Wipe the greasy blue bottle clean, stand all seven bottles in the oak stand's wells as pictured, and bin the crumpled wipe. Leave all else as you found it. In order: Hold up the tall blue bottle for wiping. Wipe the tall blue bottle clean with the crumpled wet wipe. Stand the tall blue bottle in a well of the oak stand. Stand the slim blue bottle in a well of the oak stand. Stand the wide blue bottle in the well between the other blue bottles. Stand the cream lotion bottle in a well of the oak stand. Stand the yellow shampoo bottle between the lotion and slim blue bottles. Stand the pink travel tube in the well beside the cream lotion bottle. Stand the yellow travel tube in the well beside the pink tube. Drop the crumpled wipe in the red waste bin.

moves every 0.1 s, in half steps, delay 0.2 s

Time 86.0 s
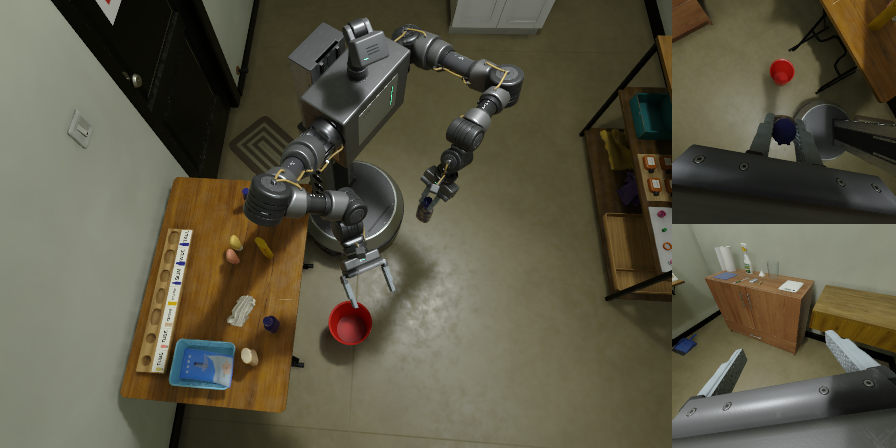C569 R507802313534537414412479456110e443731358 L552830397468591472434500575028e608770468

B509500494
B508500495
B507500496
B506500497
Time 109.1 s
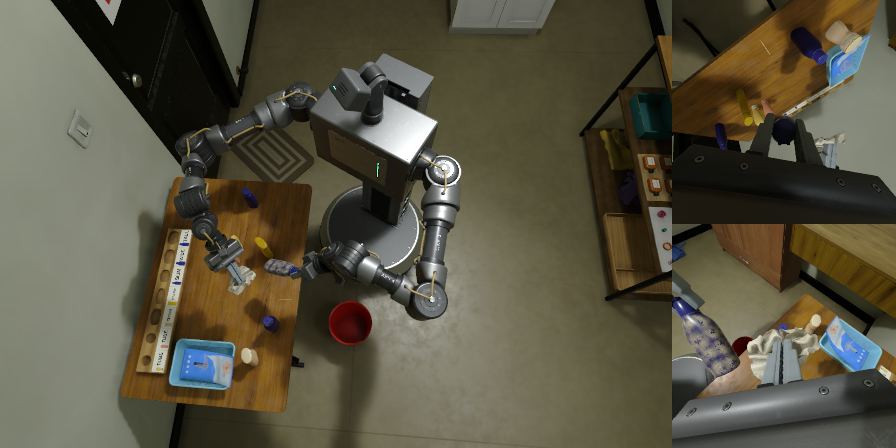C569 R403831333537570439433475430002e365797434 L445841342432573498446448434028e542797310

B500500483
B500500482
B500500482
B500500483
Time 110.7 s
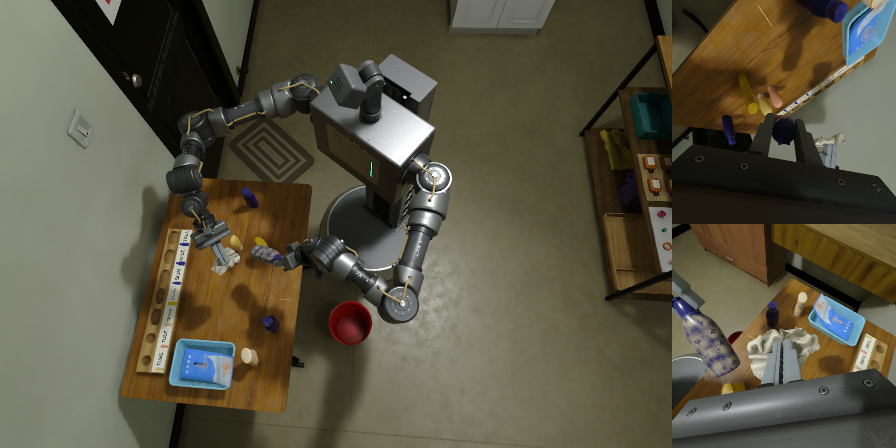C569 R387831350528571435424475440002e364797454 L430841353432573507438448442027e523797308

B500500486
B500500485
B500500483
B500500482
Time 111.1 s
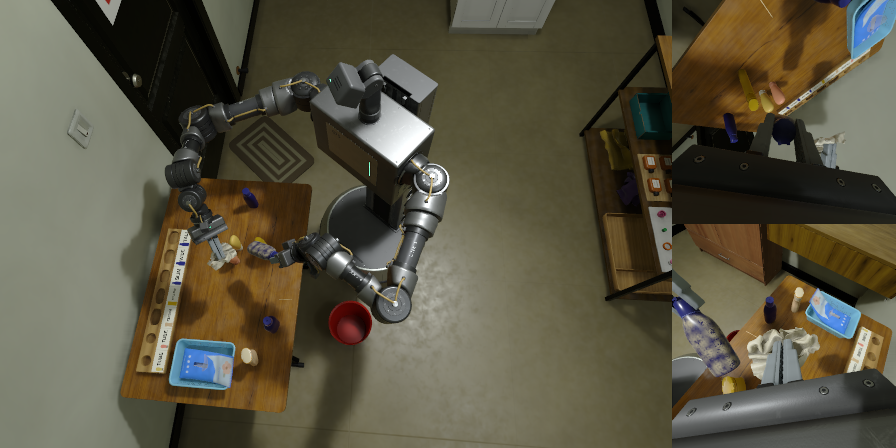C569 R384831353526570434422475442002e364797458 L427841355432573509436448443027e518797308

B500500482
B500500483
B500500484
B500500485
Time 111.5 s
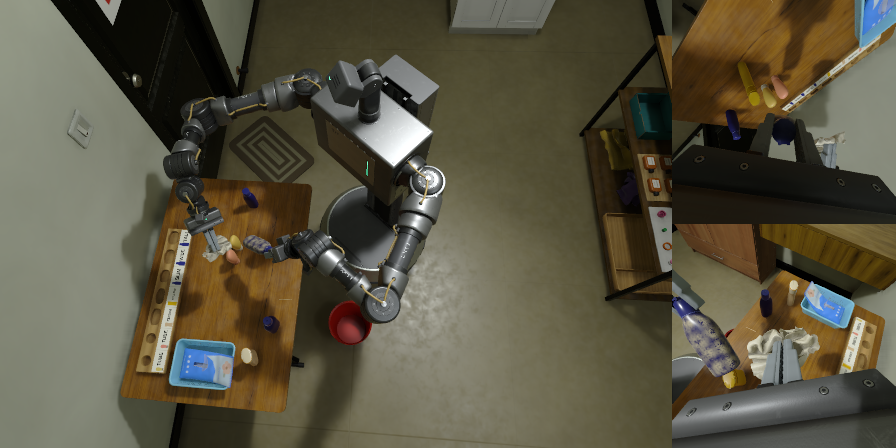C569 R379831361523570433419475447002e364797466 L422841360433573512433448447028e511797308

B500500486
B500500488
B500500490
B500500494
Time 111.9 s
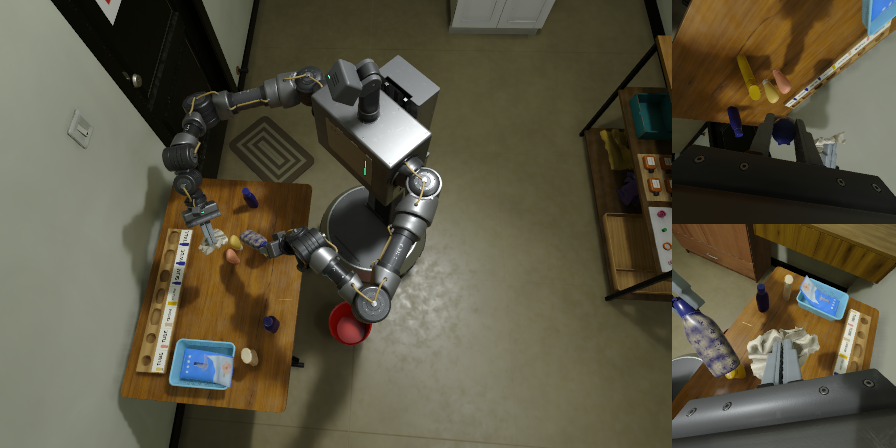C569 R376831366520570432417475450002e365797473 L418841364434573515431448450027e504797308

B500500496
hold
B500500496
B500500492
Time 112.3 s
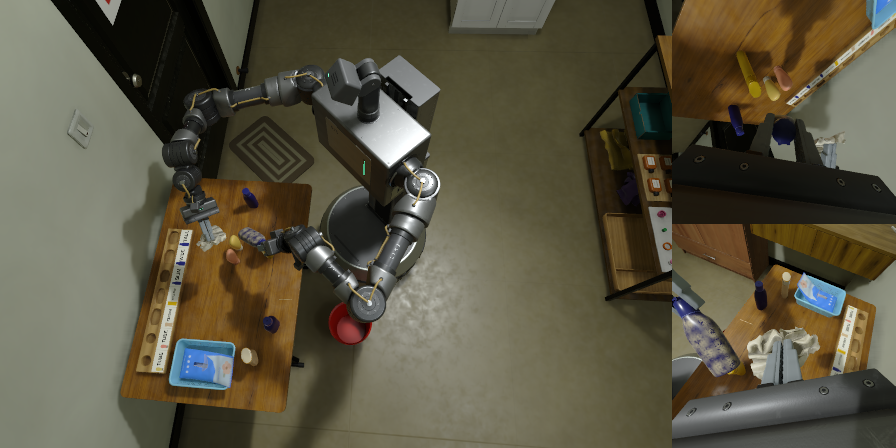C569 R374831369519570432416475452002e365797476 L416841366434573516430448451027e501797308

B500500487
B500500486
B500500486
B500500488
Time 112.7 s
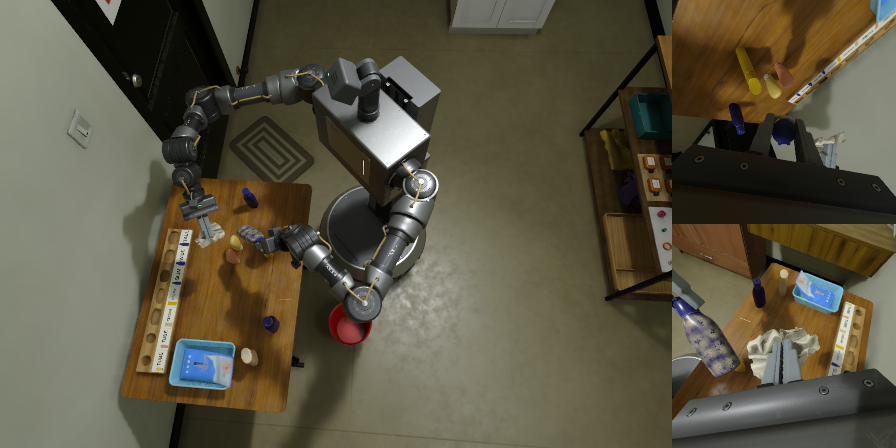C569 R372831373517571431415475454002e366797479 L414841369434573518429448453027e498797309

B500500492
hold
hold
hold
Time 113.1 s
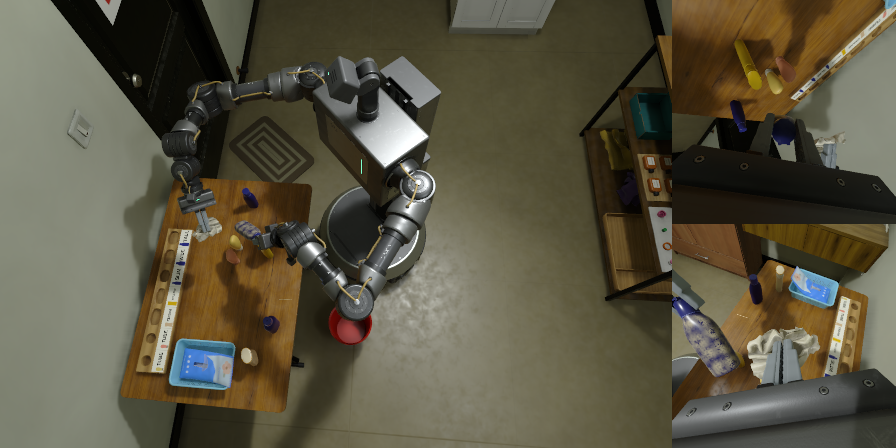C569 R369831377515570431414475456002e367797484 L412841372435573520427448455027e493797309

R520492500500504496500 L500500500499500502500
R542486500499510488500 L500500500496500505500
R567486498497516483500 L500498500494502508500
R582492498498518479500 L502498501491502509500
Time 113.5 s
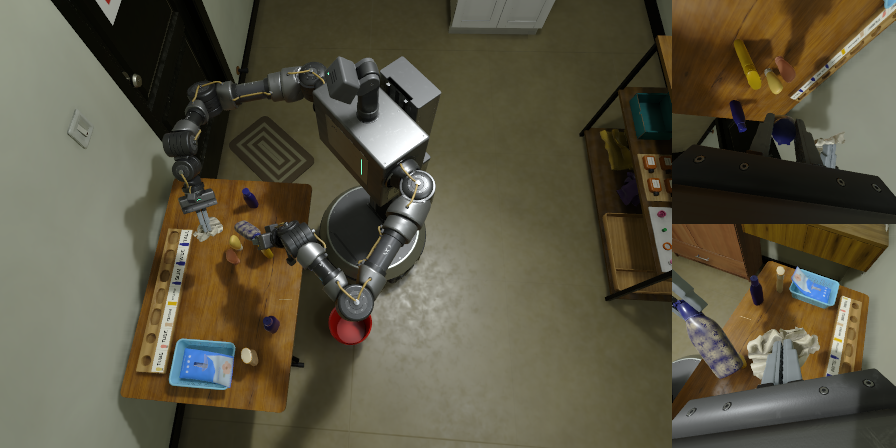C569 R371831377515570430412477458002e367797484 L412841372434573520428447455027e493797309

R591506498498518477500 L501498498492502507500
R589522497498518475500 L501500498492500507500
R583538497498518477500 L498500499495500506500
R572540496498516481500 L499500502496502505500
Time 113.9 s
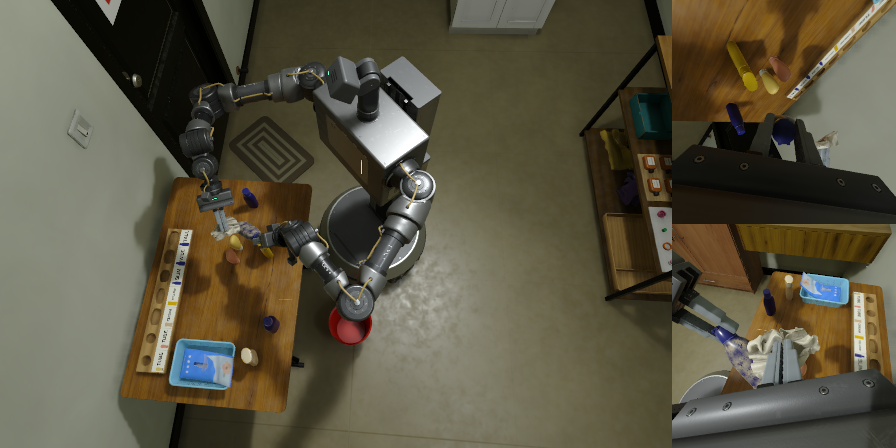C569 R388830377516567427405489469002e367801485 L412841371431570517430441459028e493798309

R565526488499510488500 L499498502498502504500
R553510480
R514506493501500498500 L500498500
R475518515 L498496499
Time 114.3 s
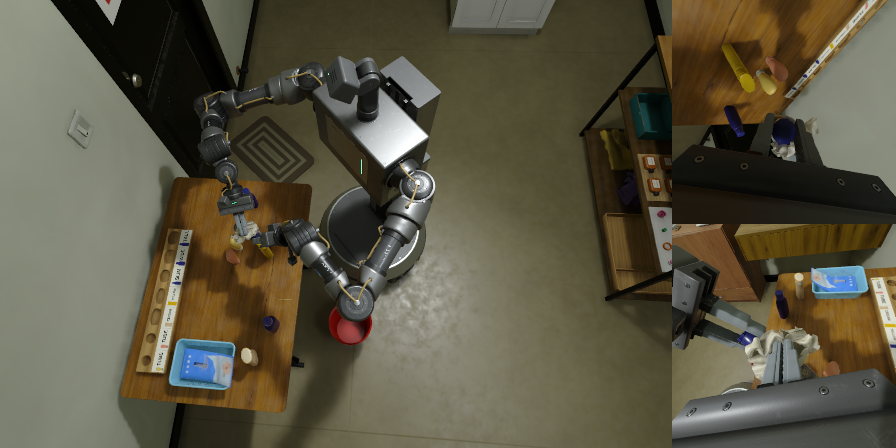C569 R400836376516564425402499478002e369809482 L412841372429569515432438461027e494799309

R450530532
R447536537 L497494503502498501500
R451540535
R453540531 L500494500504498502500
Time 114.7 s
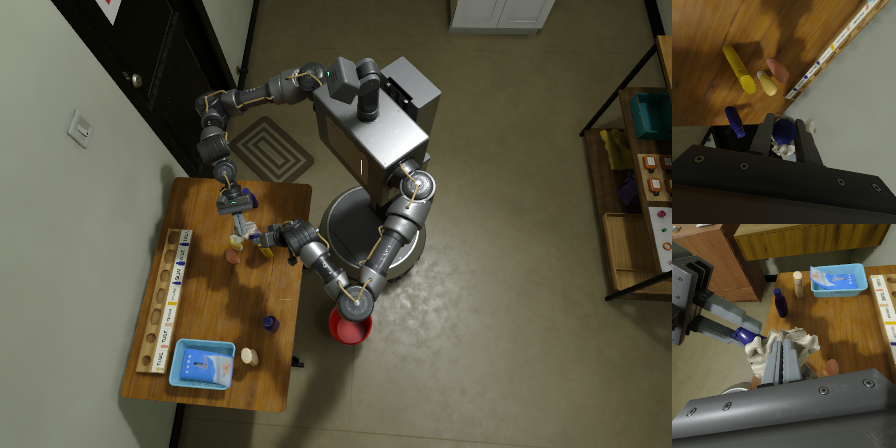C569 R397839378517564425402500478002e369811485 L412841371430569515431439461027e493799309

R453542529 L503496499505498503500
R460538525 L500494500508496502500
R497512501 L499496502509496500500
R538482471 L499496502511494501500
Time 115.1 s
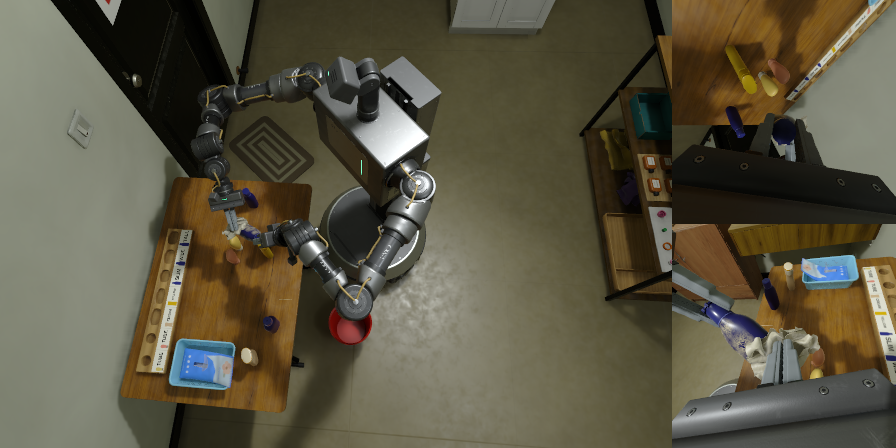C569 R388846383517564425402500478002e369814494 L412841371431571515430441460028e493797310

R562462452 L501496503512492499500
R566460449 L502498501515492496500
R566466458 L499498502516490494500
R565472468 L497500503517490492500
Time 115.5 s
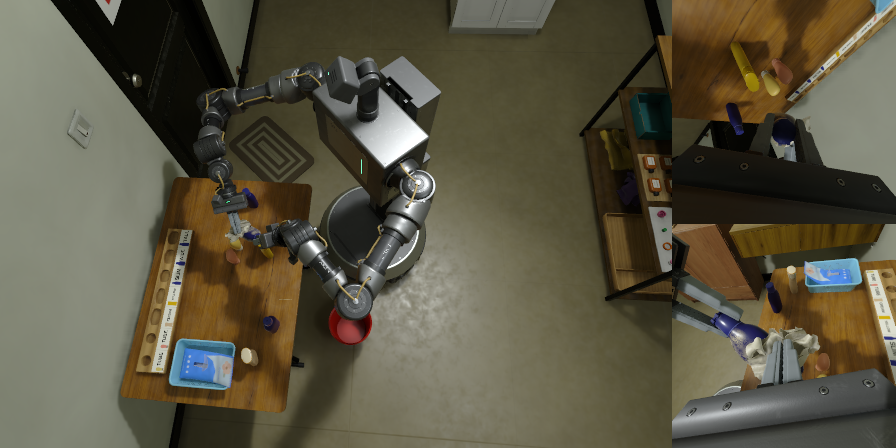C569 R393843380516564425402500479002e369813490 L412841371433572516430445455028e493797310

R552484489 L498498504518488491500
R535496505 L498498504518488491500
R506512520 L494498504518488491500
R478526529 L493498506518488491500
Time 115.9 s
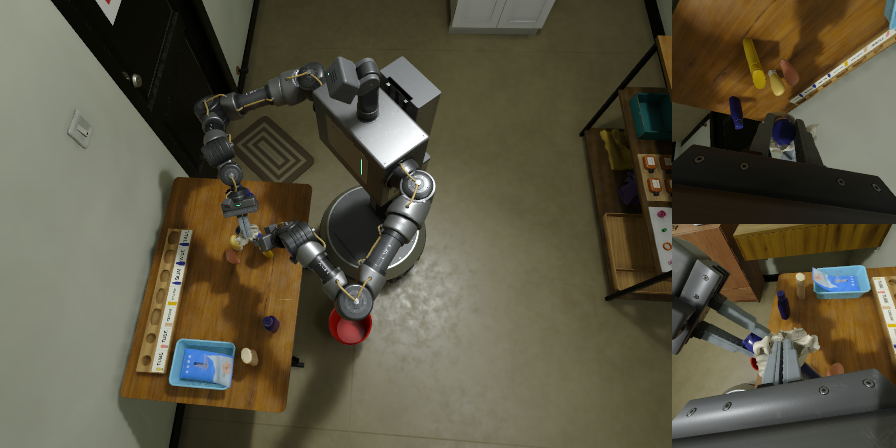C569 R404837374515564425402499480002e369810479 L413841371437575520430457443028e493796309

R461536533 L494498504518488491500
R452544533 L497498501515490491500
R452548533 L501496498514490493500
R457546531 L503494499513492495500
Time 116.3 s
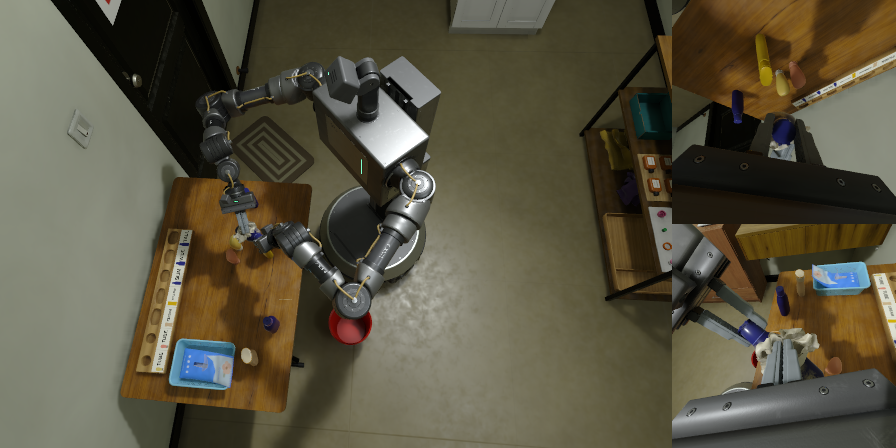C569 R400840379517563424402500478002e369812486 L412842372442578524431469435028e491796310

R457546531 L502494501512492497500
R463542527 L500494500512492499500
R497512503 L500496500511490496500
R536478475 L500498500511492494500
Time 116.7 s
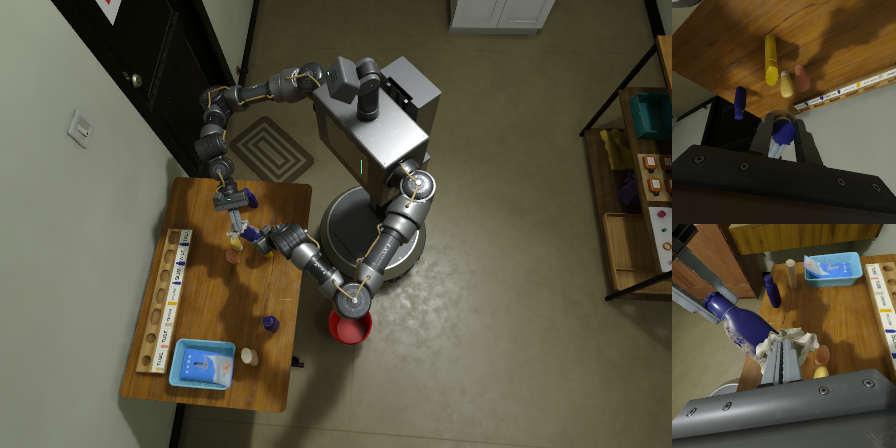C569 R391848385517564425402500478002e370817495 L413842372446580527433478429028e491796310

R560456457 L500498500513490495500
R562454456 L500500500515490496500
R560456457 L499498502516488494500
R557460462 L497498503517488492500
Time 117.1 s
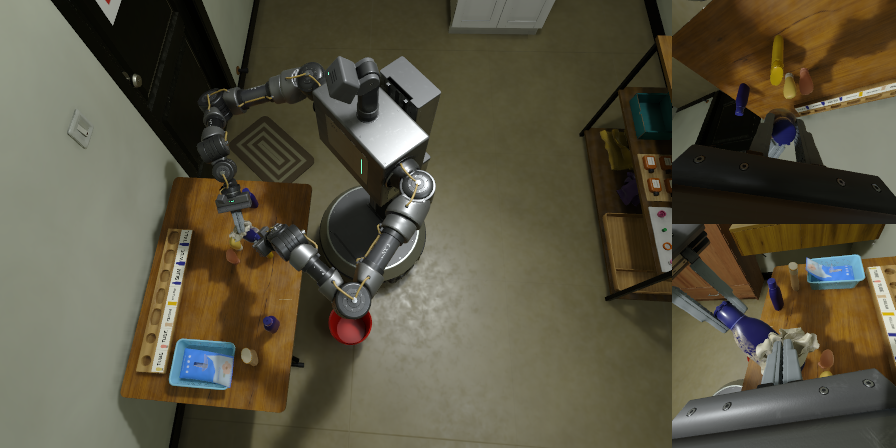C569 R397844380516564425402500479002e369816491 L413842372449581530436487424028e491796310

R545474483 L497498503518488491500
R530492507 L497498503518488491500
R500514529 L500498504518488491500
R475528539 L500498504518488491500
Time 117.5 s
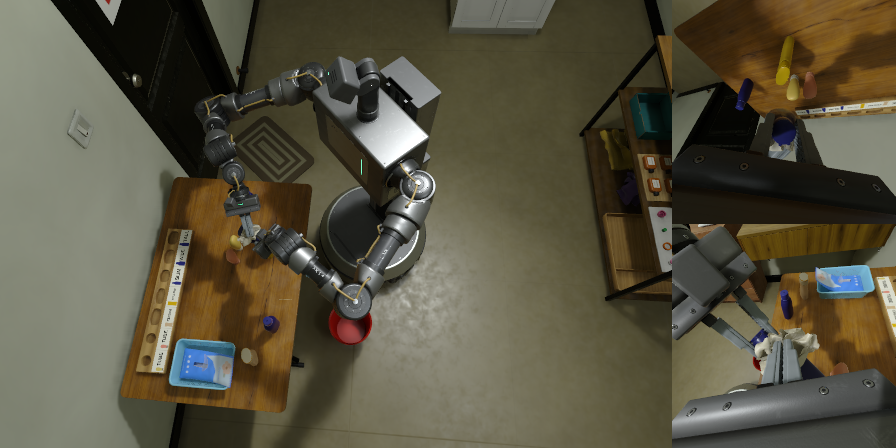C569 R406837375516564425402500479002e369811479 L413842372452581535441500419028e491797310

R461538541 L500498504516490490500
R456542537 L501496503515492491500
R457546535e503518556 L502496501512494492500
R457548535 L503496499511496494500
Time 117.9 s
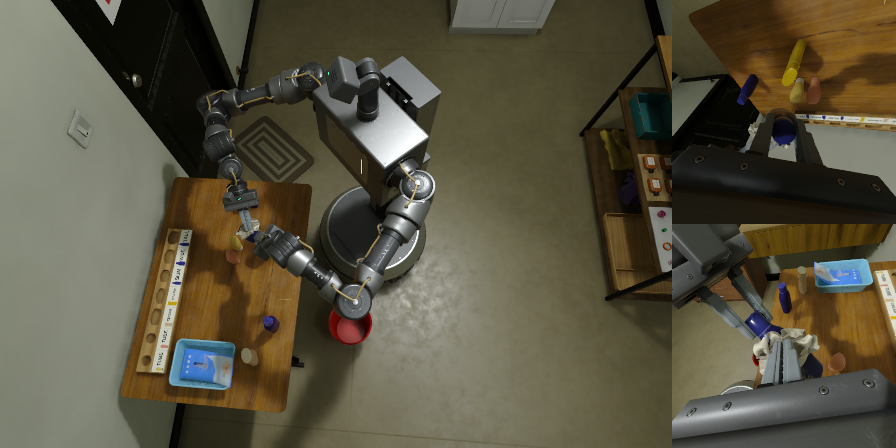C569 R402841382517564425402501478002e369813487 L413842373456581539448513415028e491798310

R454552538 L504494500511498496500
R454552538 L508492497508498497500
R480522515 L511490494505500498500
R527470475 L509496495504500500500
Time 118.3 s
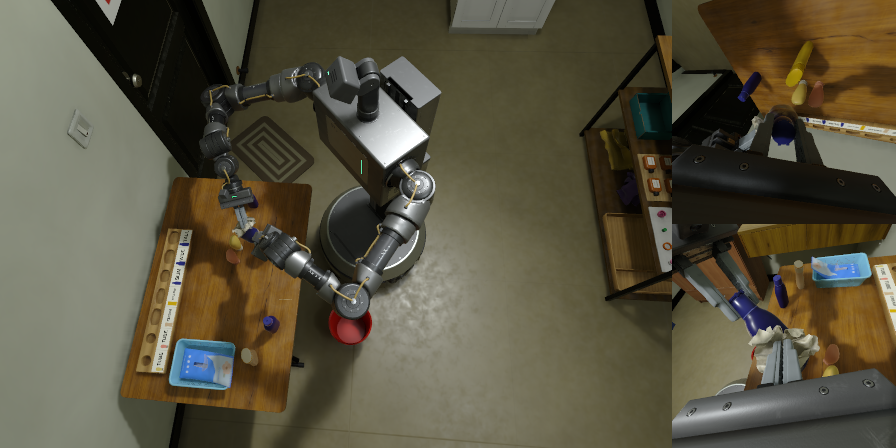C569 R396849387519562424403502477002e370818497 L412842374457580542453520414028e490799311

R552446454 L505502498503500499500
R554446450
R547452451
R540458457 L498502504
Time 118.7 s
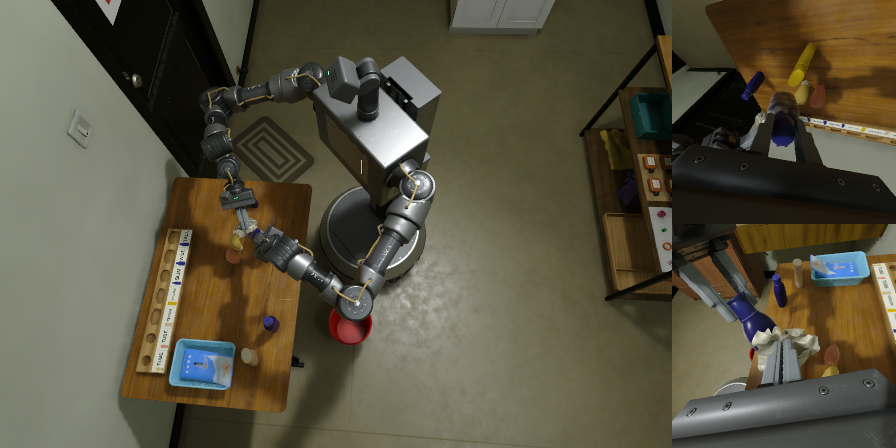C569 R400844383517564425402500478002e369816493 L414841373458579544453523415027e492800310

R516482485
R492500512
R482494525
R476470518499498502500 L499498502
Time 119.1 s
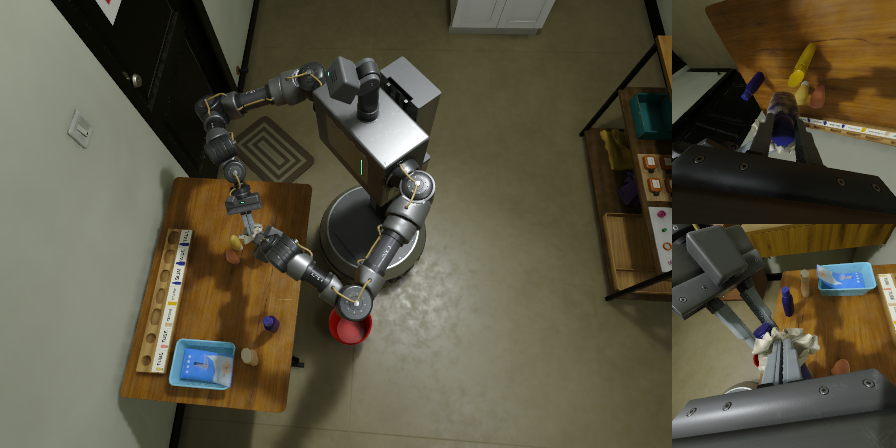C569 R406838377517565425402500478002e369811481 L413841373458579544453523415027e492800310

R454462503500492509500
R424466493503486517500
R404474489503482521500 L501500498501498498500
R397482490502480523500
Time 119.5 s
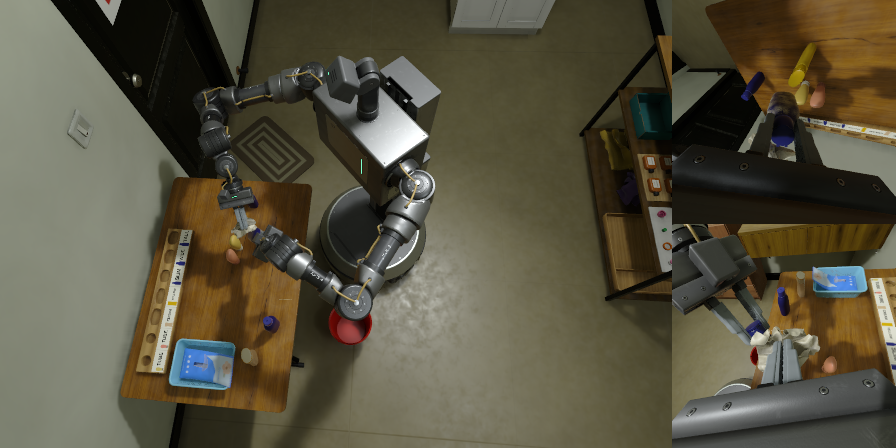C569 R399833380517565426403496475002e368808486 L413841373458579544453523415027e492799310

R400492491502480523500 L499500502500500500500
R406498494501482522500 L499500502
R427504495501488518500
R449506496500492513500
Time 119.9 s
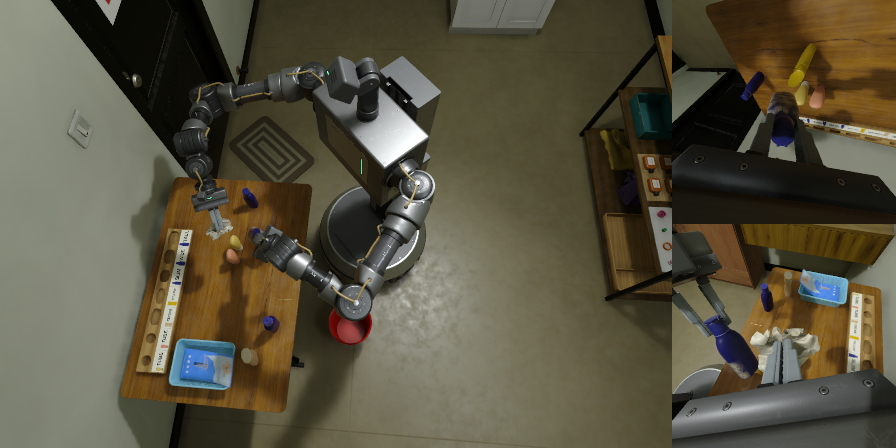C569 R378830378517569430409483462002e367800485 L413841373458579544454523414027e492799310

R470504497501494507500
hold
R496500500501500503500
R500500500
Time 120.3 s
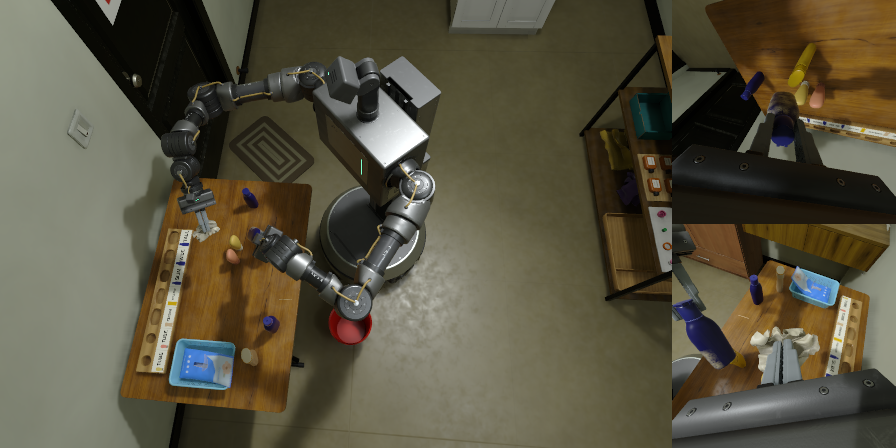C569 R369831377516570431413476456002e367797484 L413841373458579544454523414027e492799310

hold
hold
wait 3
L500500500502498505500
R504498502 L500500500506498511500
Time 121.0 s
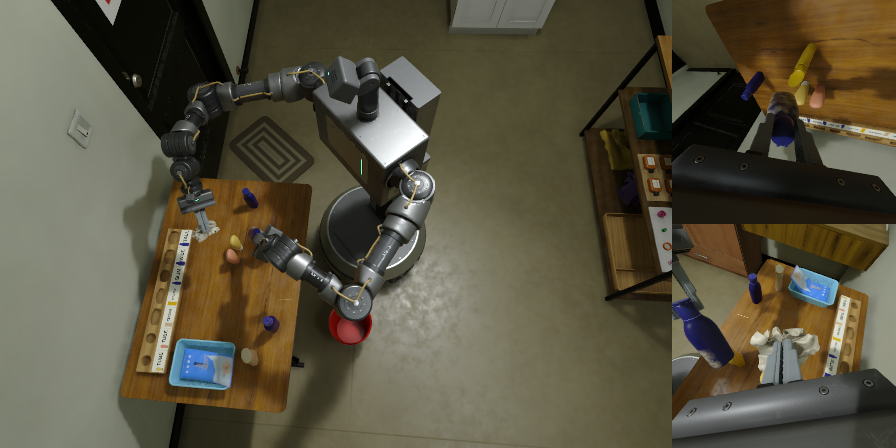C569 R369831377515571431413476456002e367797483 L413841373458579544454523415027e492799310

R518494504498504495500 L499500502511496518500e539532483
R538490509499508488500 L497498501514496526500
R561494515499514484500 L497496501516494532500
R578502521498518479500 L497496501518492533500
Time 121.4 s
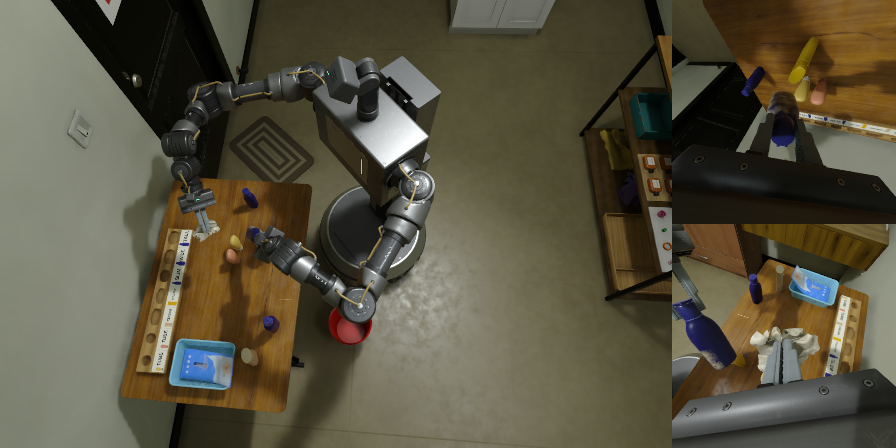C569 R370831377515570431413476457002e367797484 L413841373452575546453523415027e495803309

R587518521498520477500 L499498502517492530500
R583534521496518476500 L498498499516494527500
R578546518497518479500 L498498499511496523500
R568548516498514481500 L498498499508496517500
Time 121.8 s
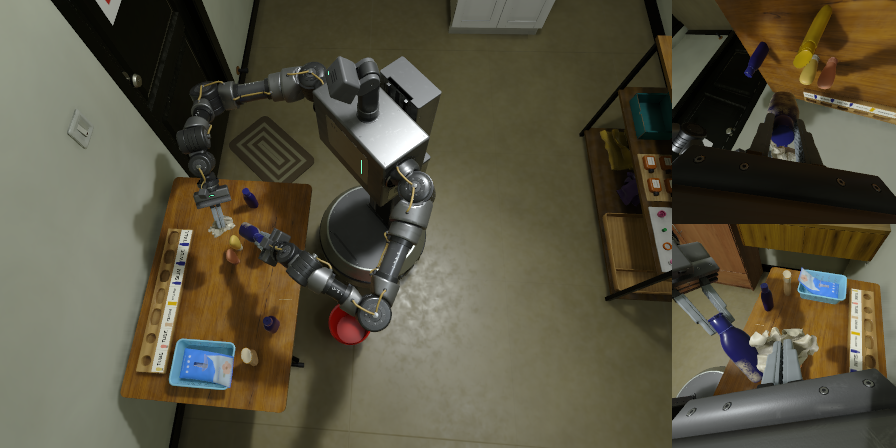C569 R384831381516568428406488468002e367803489 L412841374436557551453523415027e507815306

R559526496499508488500
R546506482
R513504491
R481520513
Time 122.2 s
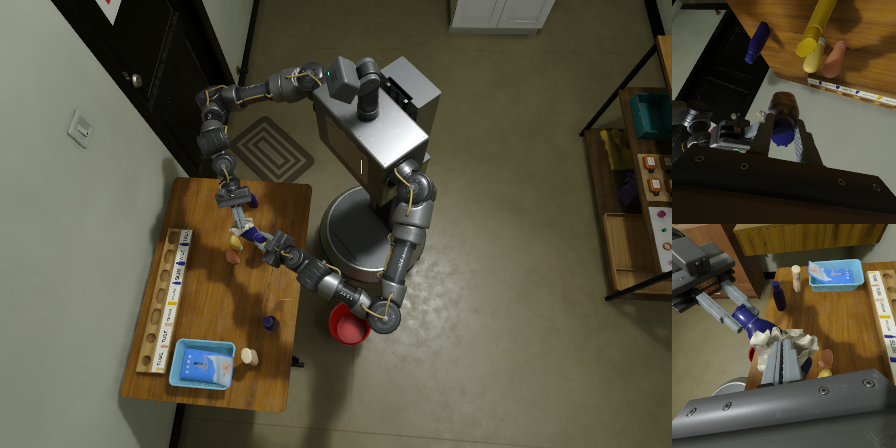C569 R397839384516564425403499477002e369812491 L412841373429547552452522415027e514823306

R459532532
R456534537
R457538535
R466534526
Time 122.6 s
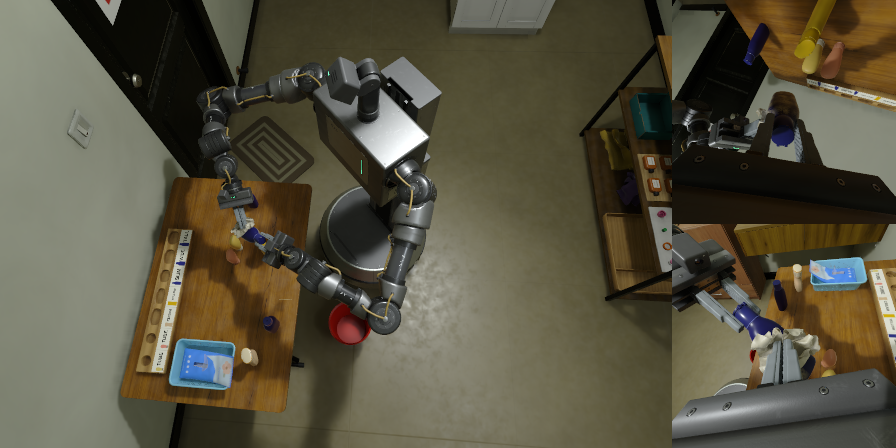C569 R397842384517564425403500478002e369814493 L412841373429547552452522415027e513822306

R501508498
R538476469
R562458452e493474430 L503498499
R559462454e494470431 L503498499
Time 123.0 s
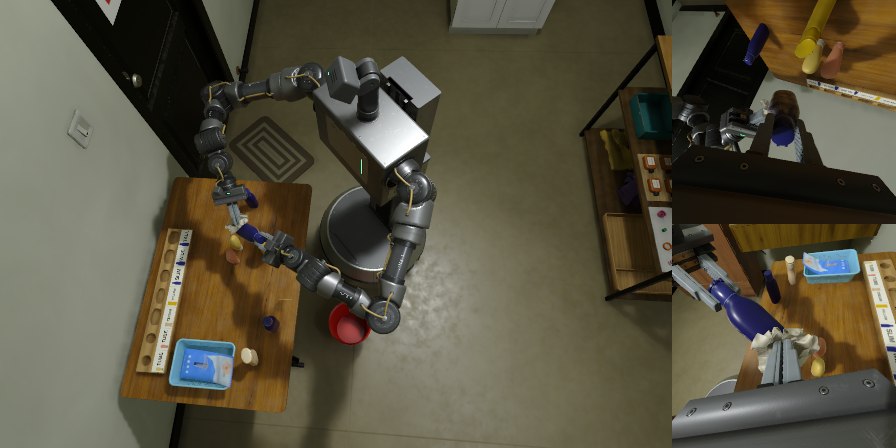C569 R391847389517564425402500478002e370816500 L412841373429548552453522415027e513822306

R527484479
R493504506
R478496519
R478472514
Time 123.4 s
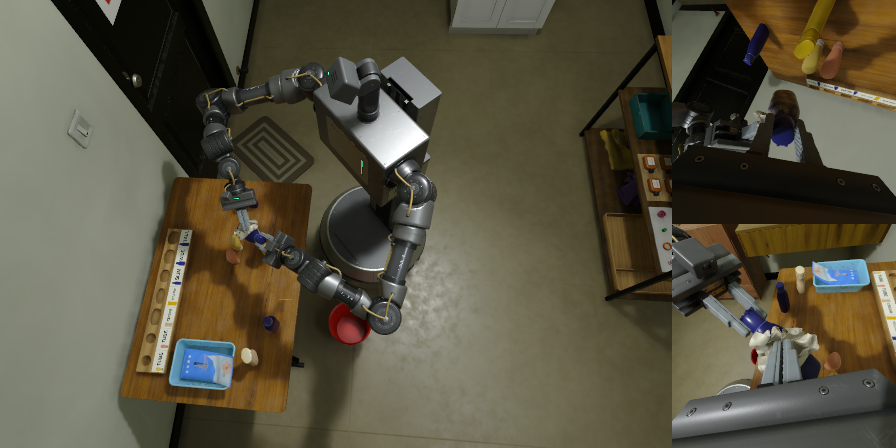C569 R401840381517564425403499478002e369812489 L413841373429547552453522415027e514822306

R461458498503494508500
R437460484503486517500
R418468477502480523500
R411478479502480523500
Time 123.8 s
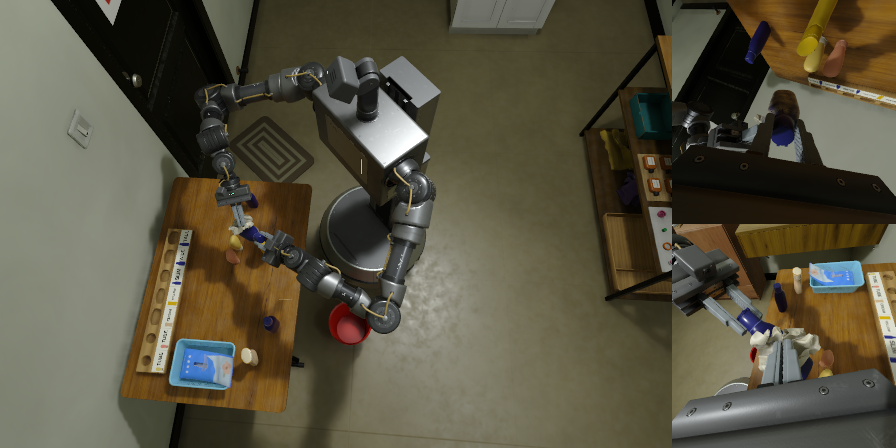C569 R396836384517565426403498477002e368809491 L412840374428546552452522415027e514823306

R414486482502482523500
R421492481502484521500
R439498485501486518500
R457502489500490513500
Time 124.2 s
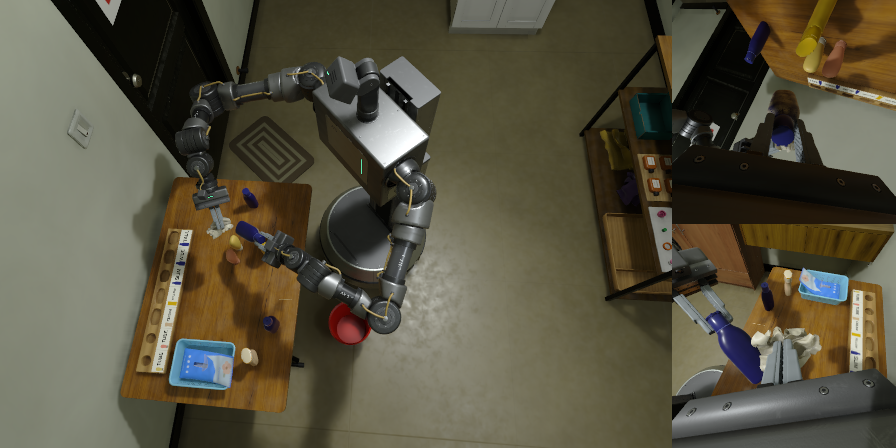C569 R379831379517569429408484463002e367801487 L412841373428546552452522415027e514823306

R477504494501494507500
R488502497501498503500
R496500500
R499500502499500502500
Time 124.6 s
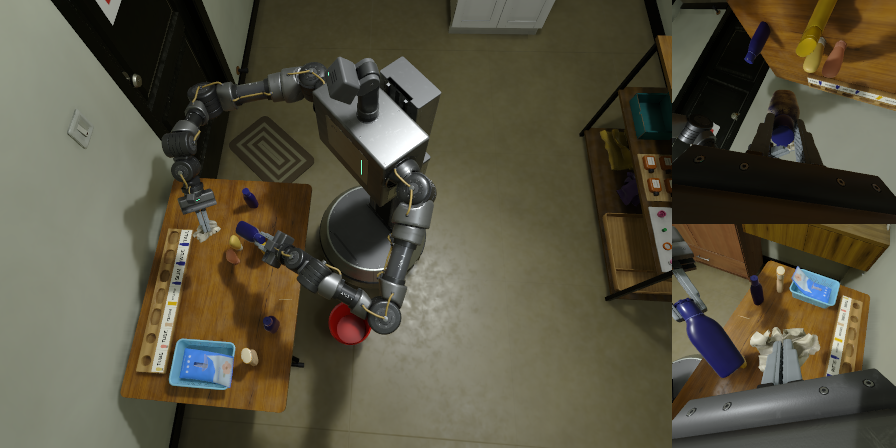C569 R370831377516571431413476456002e367797483 L412841373429546552452522415027e514823306

hold
R500500500
R501498498
R500498500
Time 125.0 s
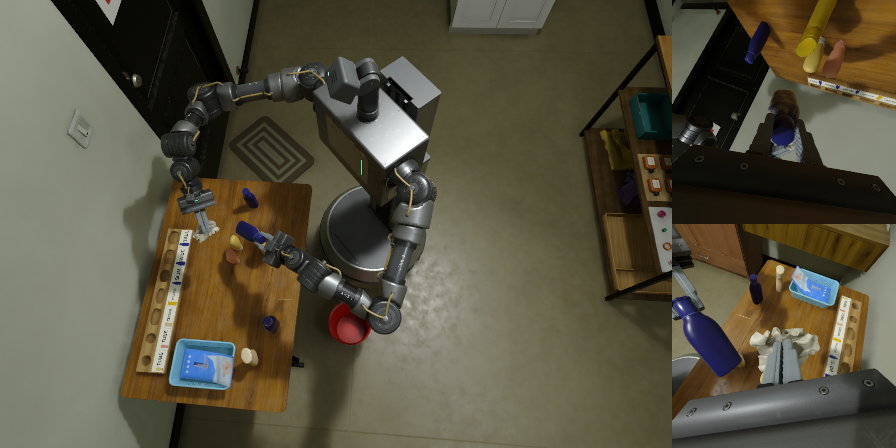C569 R369831377515571431414476456002e367797483 L412841373428546552452522415027e514823306

hold
hold
L499500502489510510500
L498500499473520521500
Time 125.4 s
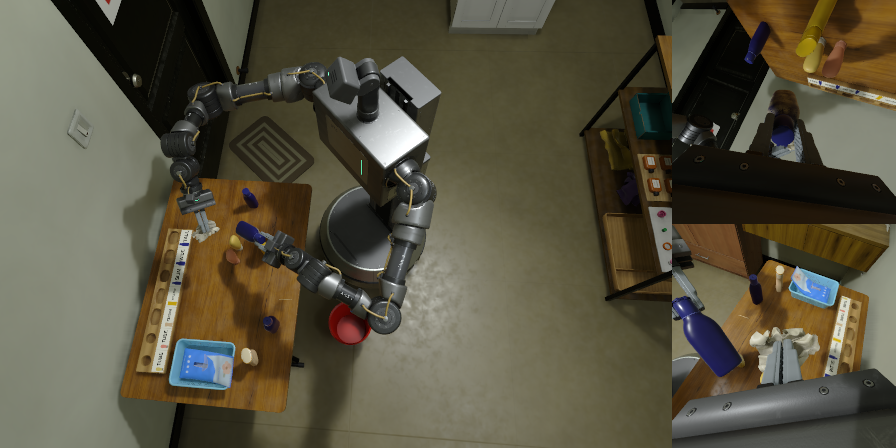C569 R369831377515571431414476456002e367797483 L412841373428546552452522415027e514823306

L499500497456530533500
L497498497442538544500
L496498498432546552500
L496498498425552558500e499478493
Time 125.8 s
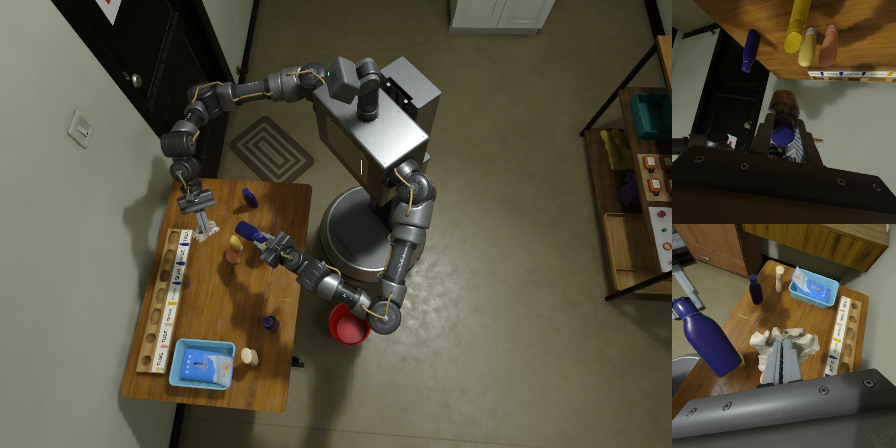C569 R369831377515571431414476456002e367797483 L412841373429546553438496422027e514822306

L498496499419556562500
L499496497419556562500
L498496499419554562500
L498496499419554562500
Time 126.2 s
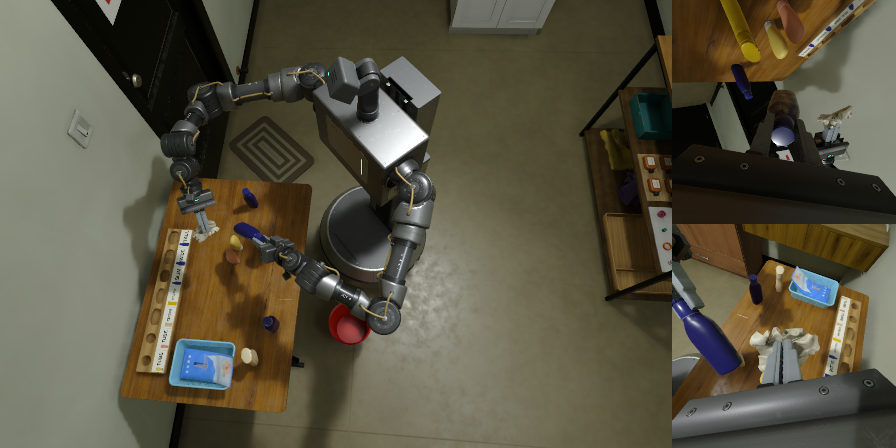C569 R369831377515571431413476456002e367797483 L411840373430546554430443457027e513818305

L499496502419556562500
L499494502419556562500
L499496502419556562500e495474496
L500496504419556562500
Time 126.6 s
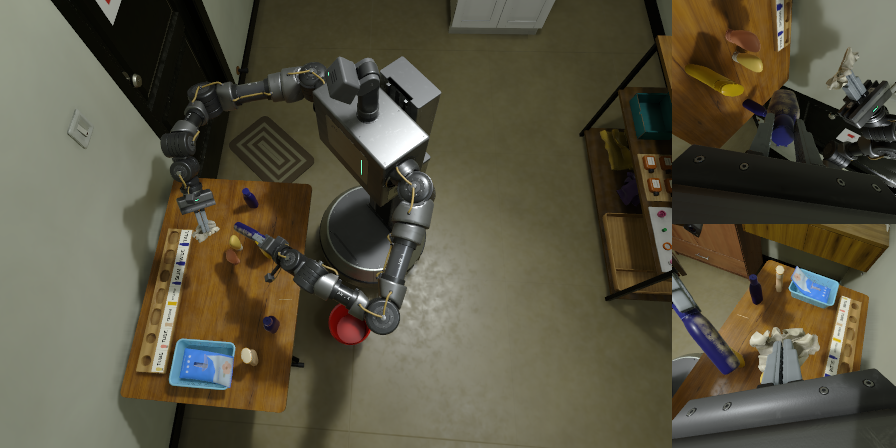C569 R369831377515571431413476456002e367797483 L411839373431547555458412523027e512815304

L501496503419556562500
L503498503420556562500
L503498503420556562500
L503498503419556562500
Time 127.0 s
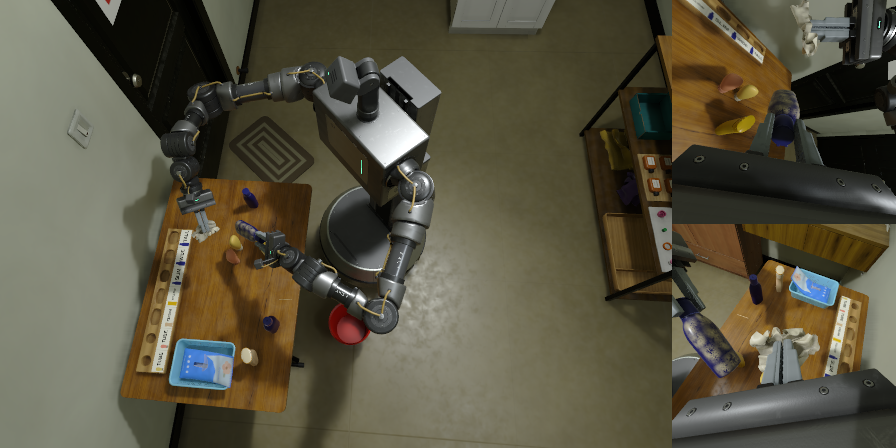C569 R369831377515571431414476456002e367797483 L411839373432549554518440578027e511810303

L503500503419554562500e500478496
L505500504421554561500
L503500503425550558500
L504500502433546550500
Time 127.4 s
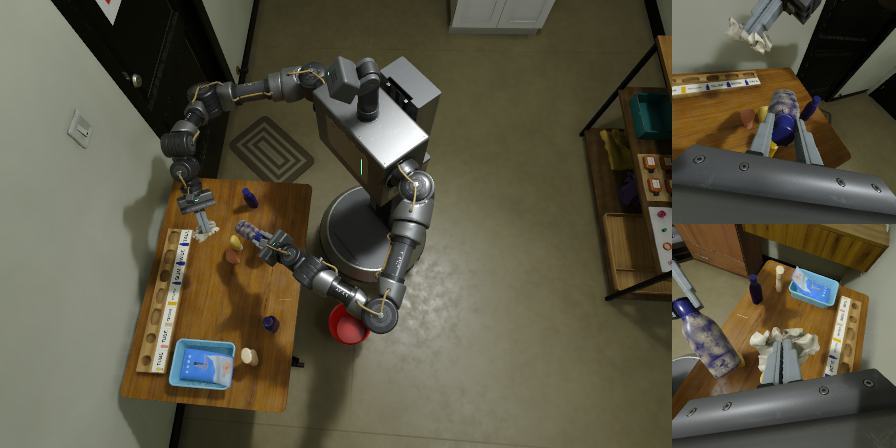C569 R369831377515571431413476456002e367797483 L411839374431550553562504578027e511807303

L504502502449536538500
L502502501463526527500
L502502501479514517500
L500500500490506508500
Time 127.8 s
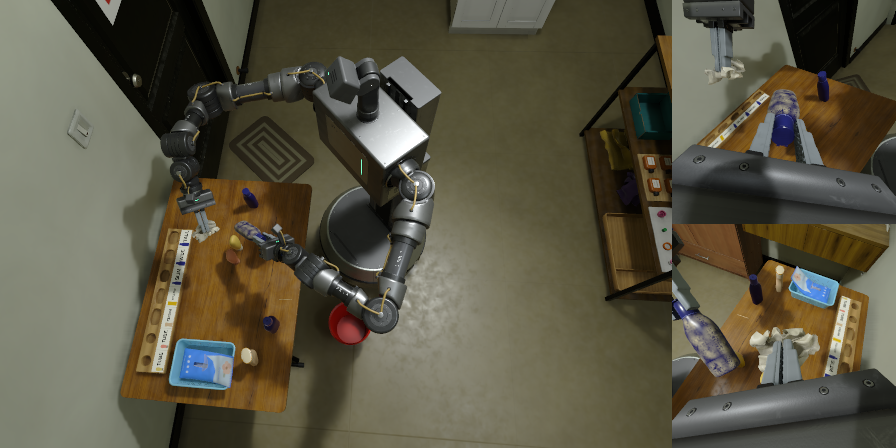C569 R369831377515571431413476456002e367797483 L412839374430550552572553546027e511805302

hold
L500498500
hold
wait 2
R520494500500504496500
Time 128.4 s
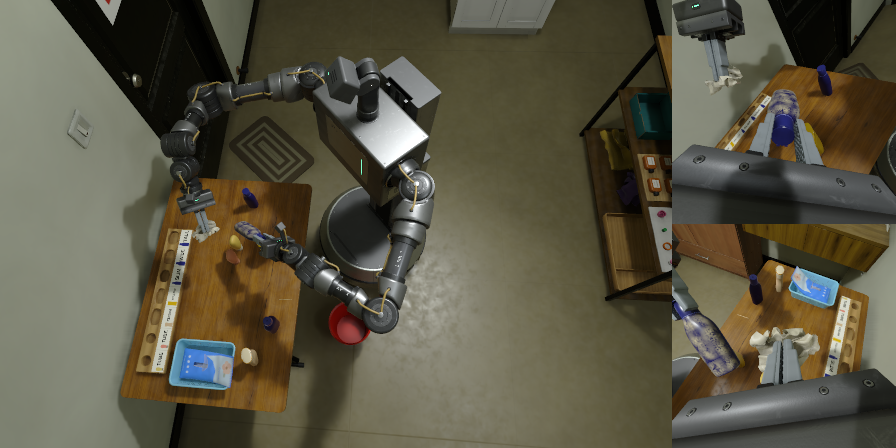C569 R369831377515571431413476456002e367797483 L412839374430549551570560538027e512804302

R542488500499510488500
R565488502499514484500 L500500500501498498500
R579494501498518479500 L500500500503496497500
R585510502498520477500 L500500500503496497500
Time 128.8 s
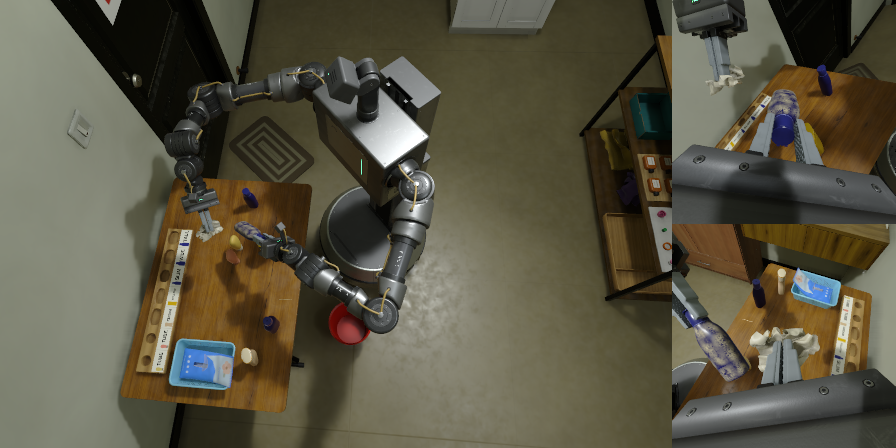C569 R374830377516569430411480460002e367798484 L412839374430549551570560539027e512804302

R586524500498520477500 L500500500502496496500
R579540501497518479500
R572542498498514481500 L499498502501498498500
R560528488499508488500 L502500501
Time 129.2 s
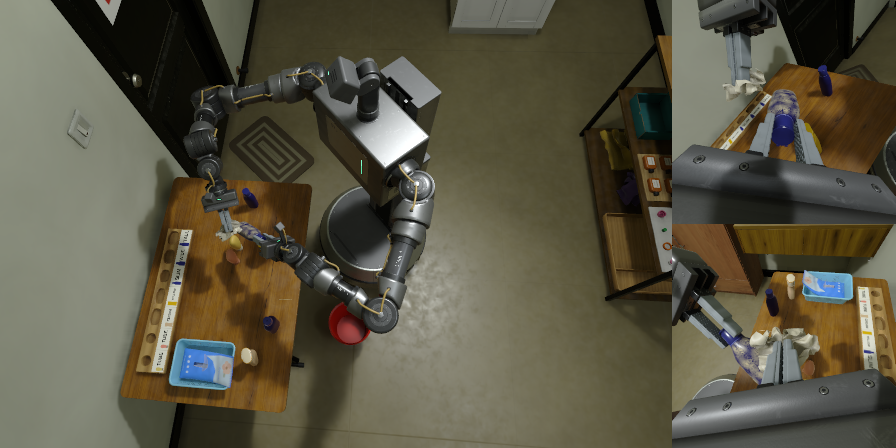C569 R391833377516566427404493473002e368804485 L412839374430550550571557542027e511804302

R549506479500504496500
R515504491
R481516513 L500498500502500501500
R457528531
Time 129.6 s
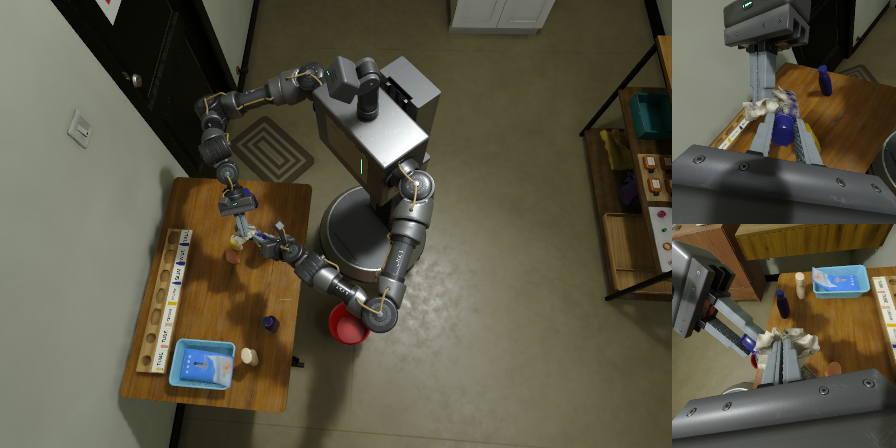C569 R402837374516564425402500478002e369810481 L412839374430551550571557542027e511804302

R451534535 L497496503502498501500
R455534530 L499496502502498501500
R457536526 L501496498504498500500
R460538525 L501496498504498500500
